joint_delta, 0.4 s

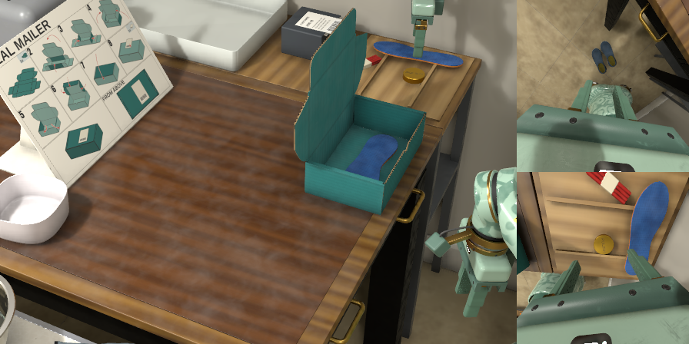R joints 98 115 -97 95 120 -92 26, 256 -660 107, 1 1 -100, -32 -95 -1, 86. L joints 85 36 -78 121 113 -120 116, 447 119 116, 9 -1 -100, -12 -99 0, 38. Torso joints 213. Base. Camera 926 943 1101, -14 -76 -63, -98 19 -1

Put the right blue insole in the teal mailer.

R515466430288534554446500 L500500500500501500500500 B500500500
